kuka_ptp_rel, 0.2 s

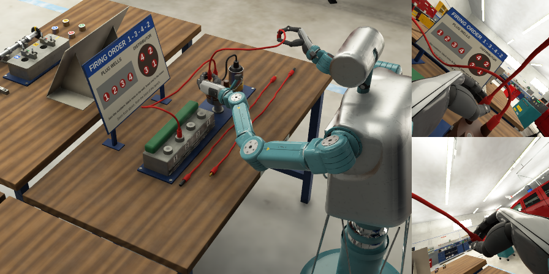R joints 8 39 15 113 -29 -17 123, 583 -453 1038, 95 29 -9, 29 -75 59, 11, tips 15 34 124, 23 60 125, 7 60 125. L joints 73 -2 -66 60 -20 -33 159, 732 -122 988, 50 -86 -11, -86 -50 -1, 12, tips 16 -33 124, 24 -60 126, 6 -60 125. Torso joints 225. Base. Camera -290 1657 2339, 39 -67 -63, -87 -50 -1

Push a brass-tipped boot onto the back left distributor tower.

R: GRIP(0.3)
L: PTP_REL {A1 -0.56, A2 -0.24, A3 0.19, A4 -0.64, A5 -0.59, A6 0.50, A7 0.16}
L: GRIP(0.5)
